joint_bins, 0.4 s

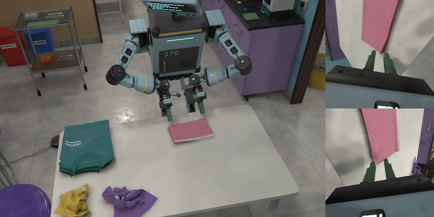R joints 98 35 -121 125 12 -76 19, 449 -133 851, 70 6 -71, 70 8 71, 25. L joints 91 22 -114 120 18 -94 27, 427 79 850, 70 7 -71, -71 -7 -71, 24. Torso joints 468. Base. Camera 1867 -353 2172, -75 10 -65, 16 99 -5

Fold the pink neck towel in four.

130 128 132 129 137 129 129 57 129 134 131 133 131 129 129 62 128 128 128 128
